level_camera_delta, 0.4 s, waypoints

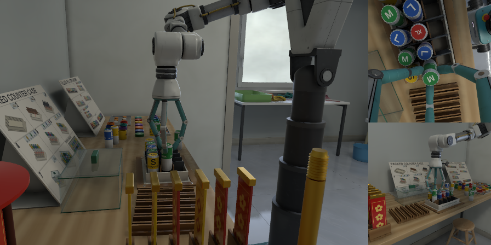R -47 243 759, 1 100 -1, 82 -1 -57, 27, tips 0 -18 199, 18 11 199, -18 11 199. Base. Camera 349, 0 21 98, 100 -2 0

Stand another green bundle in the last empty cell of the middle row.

R500530500500500500485t500511497i485492495m516491494 B500500500
